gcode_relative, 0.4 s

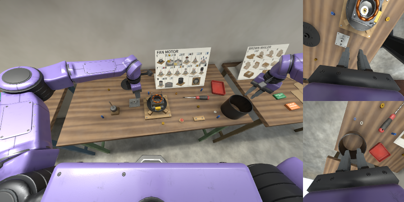R 480 -567 222, 0 -1 -100, 75 66 -1, 22. L 502 87 195, 0 -1 -100, -96 -28 0, 27. Base. Head 0 57. Camera 120 0 714, 54 0 -84, 0 -100 0

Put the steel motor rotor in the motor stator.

T2 G91 G1 X-11.4 Y96.0 Z-0.5 A0.1 B0.1 C6.6 S26.9
